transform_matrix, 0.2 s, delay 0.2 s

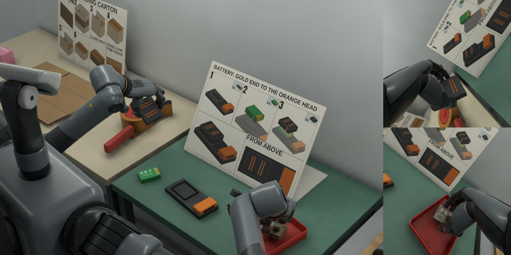R 558 -196 47, -5 13 -99, 97 26 -1, 39, tips 17 21 123, 26 76 125, 6 76 124, -14 43 56. L 560 319 175, 23 24 -94, -97 17 -19, 52, tips 17 -13 124, 27 -82 125, 6 -82 125, -14 -43 57. Camera -312 -972 1173, 51 64 -57, 76 -65 -5
right matrix: -0.252 0.967 -0.045 0.558 0.958 0.256 0.133 -0.196 0.140 -0.010 -0.990 0.047; gripper: 0.039; thumb: 0.017 0.021 0.123; index: 0.026 0.076 0.125; middle: 0.006 0.076 0.124; ring: -0.014 0.043 0.056
left matrix: -0.115 -0.967 0.228 0.560 -0.954 0.171 0.245 0.319 -0.276 -0.190 -0.942 0.175; gripper: 0.052; thumb: 0.017 -0.013 0.124; index: 0.027 -0.082 0.125; middle: 0.006 -0.082 0.125; ring: -0.014 -0.043 0.057

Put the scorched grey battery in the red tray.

right matrix: -0.252 0.967 -0.044 0.560 0.958 0.256 0.133 -0.196 0.140 -0.008 -0.990 0.026; gripper: 0.024; thumb: 0.019 0.036 0.120; index: 0.025 0.068 0.123; middle: 0.006 0.070 0.123; ring: -0.013 0.043 0.056
left matrix: -0.115 -0.967 0.228 0.559 -0.954 0.171 0.245 0.319 -0.276 -0.189 -0.942 0.175; gripper: 0.038; thumb: 0.019 -0.046 0.116; index: 0.026 -0.066 0.123; middle: 0.006 -0.064 0.120; ring: -0.013 -0.043 0.057
